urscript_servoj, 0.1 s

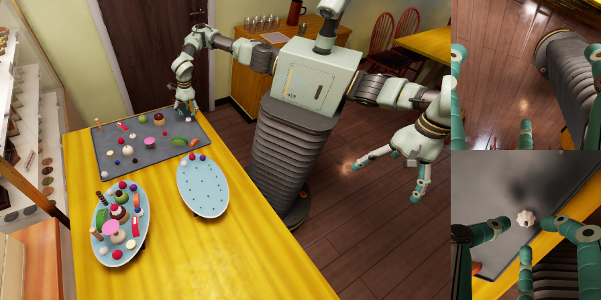R joints 93 105 -101 128 -127 102 18, 243 -493 62, 0 0 -100, -90 44 0, 42, tips 0 -30 146, 25 15 146, -25 15 146. L joints 129 58 -101 111 -109 130 -62, 392 311 311, 0 0 -100, 35 -94 0, 142, tips 0 82 147, 71 -41 147, -71 -41 147. Torso joints 333. Base. Camera 925 108 766, -59 -32 -74, -51 86 4
servoj([1.6248, 1.8298, -1.7557, 2.2419, -2.2187, 1.7763, 0.3192]) # right
rq_move(179) # right
set_thumb([0.000, -0.030, 0.146]) # right
set_index([0.025, 0.015, 0.146]) # right
set_middle([-0.025, 0.015, 0.146]) # right
servoj([2.2602, 1.0204, -1.7684, 1.9430, -1.9104, 2.2657, -1.0850]) # left
rq_move(0) # left
set_thumb([0.000, 0.082, 0.147]) # left
set_index([0.071, -0.041, 0.147]) # left
set_middle([-0.071, -0.041, 0.147]) # left
set_torso([0.333])
set_base([0.000, 0.000, 0.0000])

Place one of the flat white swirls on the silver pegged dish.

servoj([1.5997, 1.8131, -1.8443, 2.2323, -2.2283, 1.6533, 0.3749]) # right
